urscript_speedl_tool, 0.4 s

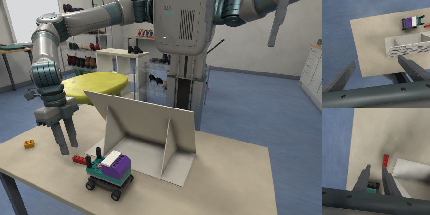R -308 414 541, 11 99 -4, 31 0 95, 34. L 180 33 466, 0 100 0, -92 0 39, 128. Base. Camera 1249, 1 42 91, 100 -3 0

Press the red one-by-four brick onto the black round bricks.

speedl(in_tool([0.009, 0.040, 0.073, -0.02, -0.02, -0.02]), a=5) # right
rq_move(188) # right
speedl(in_tool([0.000, 0.000, 0.000, 0.00, 0.00, 0.00]), a=5) # left
rq_move(0) # left
set_base([0.000, 0.000, 0.000])
